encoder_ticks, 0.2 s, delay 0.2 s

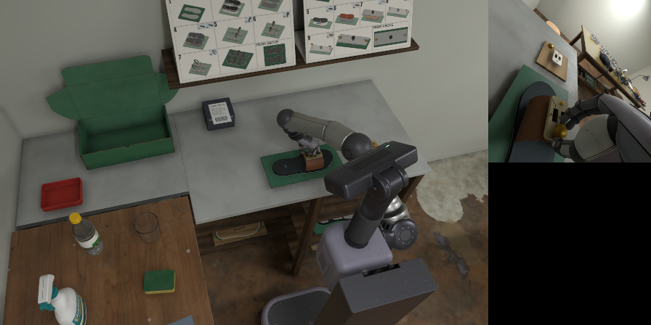R joints 135 -15 21 69 -26 -96 149, 491 -47 94, 0 0 -100, -47 -88 0, 21, tips 12 23 104, 20 56 105, 6 56 105, -8 34 55. Torso joints 726. Base. Camera -339 448 1274, 57 -17 -80, -26 -97 2
3588,1883,2286,2836,1755,957,3742,21,12,23,104,20,56,105,6,56,105,-8,34,55,726,0,0,2048

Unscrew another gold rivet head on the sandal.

3589,1884,2286,2837,1754,958,3741,15,12,27,104,20,52,105,6,51,105,-9,34,55,726,0,0,2048
